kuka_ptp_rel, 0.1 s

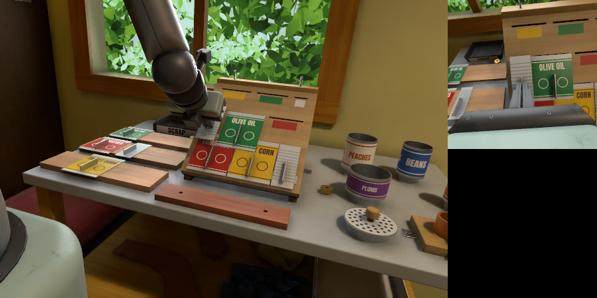R joints -21 41 -27 127 -16 -40 26, 614 -16 133, 80 0 -60, 0 -100 0, 2. Torso joints 576. Base. Camera -46 -257 326, 90 27 -34, 31 -95 6

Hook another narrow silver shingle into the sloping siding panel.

PTP_REL {A1 0.11, A2 0.39, A3 0.10, A4 -0.33, A5 0.06, A6 -0.04, A7 0.05}
GRIP(0.0)
